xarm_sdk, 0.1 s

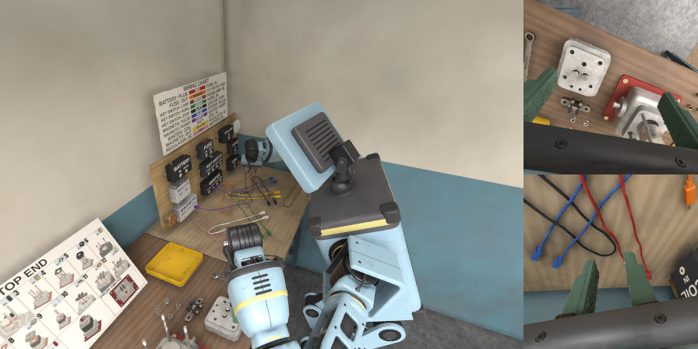R 527 -516 104, 7 -43 -90, 99 16 1, 29. L 340 336 229, 0 0 -100, -1 100 0, 110. Base. Camera 225 748 870, 16 -84 -52, -98 -21 4
right.set_servo_cartesian([526.6, -516.1, 104.1, 179.7, 25.7, 99.2])
right.set_gripper_position(222)
left.set_servo_cartesian([339.9, 335.5, 229.1, 179.8, 0.1, -179.5])
left.set_gripper_position(850)
base.move(0.0, 0.0, 0.0)

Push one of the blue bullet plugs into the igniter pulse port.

right.set_servo_cartesian([496.7, -543.6, 95.1, 180.0, 26.1, 84.6])
left.set_servo_cartesian([339.8, 335.5, 228.8, 179.8, 0.0, -179.5])
